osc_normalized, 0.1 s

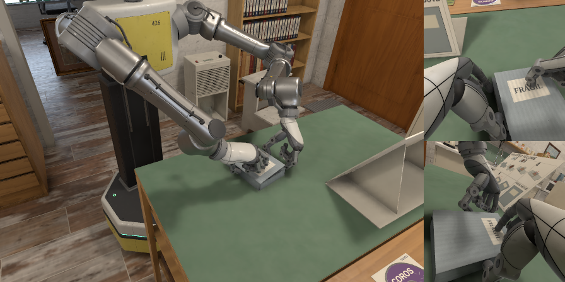R 676 27 35, 1 39 -92, 64 70 31, 39, tips 13 13 128, 17 89 129, 7 47 80, -11 43 71. L 688 124 25, -23 -44 -87, -95 -9 29, 26, tips 15 -21 122, 16 -81 124, 7 -47 80, -11 -43 71. Base. Camera 1126 -502 630, -63 52 -58, 63 78 2

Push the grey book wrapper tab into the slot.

[0.002, 0.005, -0.002, -0.017, 0.026, 0.007, 0.29, 0.000, 0.000, 0.000, 0.000, 0.000, 0.000, 0.000, 0.000, 0.000, 0.000, 0.000, 0.000, 0.000, 0.004, -0.005, 0.001, -0.002, 0.018, 0.49, 0.000, 0.000, 0.000, 0.000, 0.000, 0.000, 0.000, 0.000, 0.000, 0.000, 0.000, 0.000, 0.000, 0.000, 0.000]
